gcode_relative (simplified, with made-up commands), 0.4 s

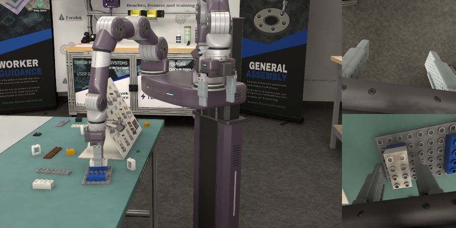R 413 -18 803, 0 -1 -100, 50 86 -1, 48. L 220 419 1089, 0 0 -100, -100 2 0, 94. Base. Camera 1032 1365 1360, -55 -80 -25, -83 56 0

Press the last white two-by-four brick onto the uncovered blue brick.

T1 G91 G1 X10.3 Y-15.3 Z29.3 A0.5 B0.1 C-2.0 S48.5
